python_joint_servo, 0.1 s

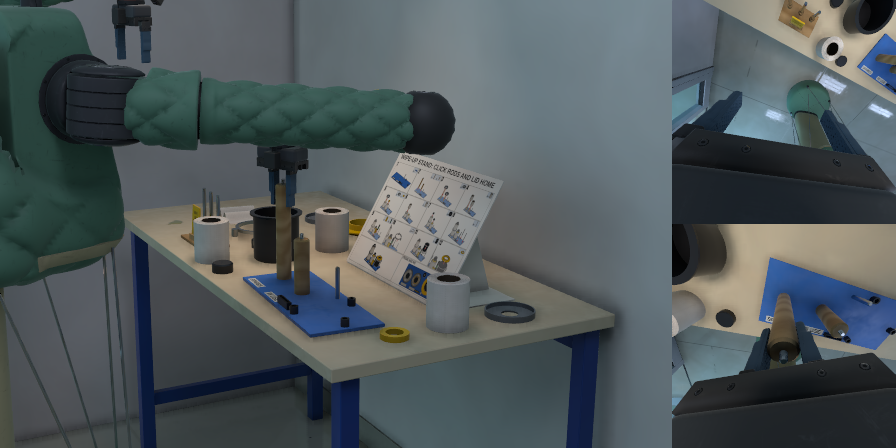R joints 86 34 -93 122 -96 88 74, 601 -19 194, 0 0 -100, 23 -97 0, 33. L joints 153 80 -126 131 114 -103 51, 485 421 485, 0 0 -100, 0 -100 0, 110. Torso joints 680. Base. Camera -720 -1828 697, 61 75 -24, 78 -63 0
right.servo_j([1.493, 0.601, -1.617, 2.126, -1.678, 1.528, 1.298])
right.gripper.move(0.033)
left.servo_j([2.674, 1.401, -2.206, 2.292, 1.995, -1.802, 0.885])
left.gripper.move(0.110)
torso.move(0.680)
base.move(0.000, 0.000, 0.000)

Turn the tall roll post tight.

right.servo_j([1.471, 0.600, -1.597, 2.124, -1.694, 1.538, 1.815])
right.gripper.move(0.023)
left.servo_j([2.673, 1.402, -2.207, 2.294, 1.993, -1.800, 0.885])
torso.move(0.681)
